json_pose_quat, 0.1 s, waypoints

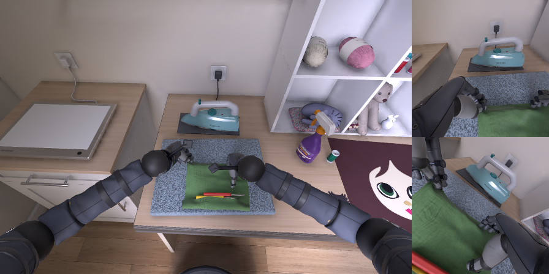R 501 -97 780, -5 5 -100, 100 3 -4, 83, tips 15 -2 124, 21 96 125, 4 97 125, -13 96 122, -27 94 107. L 541 62 822, 10 -49 -86, -96 -28 5, 0, tips 15 -41 125, 23 -52 126, 4 -48 125, -13 -47 122, -28 -49 109. Base. Head 0 50. Camera 127 0 1448, 64 0 -77, 0 -100 0
{"right": {"position": [0.501, -0.097, 0.780], "rotation": [0.035, -0.696, -0.717, -0.003], "gripper": 0.083, "thumb": [0.015, -0.002, 0.124], "index": [0.021, 0.096, 0.125], "middle": [0.004, 0.097, 0.125], "ring": [-0.013, 0.096, 0.122], "little": [-0.027, 0.094, 0.107]}, "left": {"position": [0.541, 0.062, 0.822], "rotation": [0.173, 0.777, -0.574, 0.194], "gripper": 0.000, "thumb": [0.015, -0.041, 0.125], "index": [0.023, -0.052, 0.126], "middle": [0.004, -0.048, 0.125], "ring": [-0.013, -0.047, 0.122], "little": [-0.028, -0.049, 0.109]}, "base": [0.000, 0.000, 0.000], "head": [0.000, 0.874]}

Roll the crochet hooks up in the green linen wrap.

{"right": {"position": [0.498, -0.098, 0.779], "rotation": [0.032, -0.700, -0.713, -0.006], "gripper": 0.089, "thumb": [0.015, -0.004, 0.124], "index": [0.021, 0.098, 0.125], "middle": [0.003, 0.100, 0.125], "ring": [-0.013, 0.098, 0.122], "little": [-0.028, 0.099, 0.105]}, "left": {"position": [0.541, 0.062, 0.823], "rotation": [0.175, 0.775, -0.575, 0.195], "thumb": [0.017, -0.061, 0.117], "index": [0.020, -0.039, 0.121], "middle": [0.005, -0.043, 0.122]}, "head": [0.000, 0.872]}
